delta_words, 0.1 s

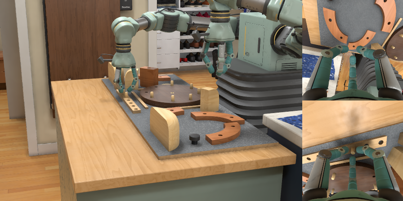R -111 427 1651, -1 100 -1, 49 1 87, 24, tips 0 -20 146, 17 9 146, -17 10 147. L 209 278 1306, 0 100 1, -87 0 49, 24, tips 0 20 147, 17 -10 147, -17 -9 147. Base. Camera 479, 0 28 96, 100 0 0

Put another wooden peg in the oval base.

R down 10 away 1 close 1t500500500i500500500m500500500 L right 0 open 1t500500500i500500500m500500500 B500500500
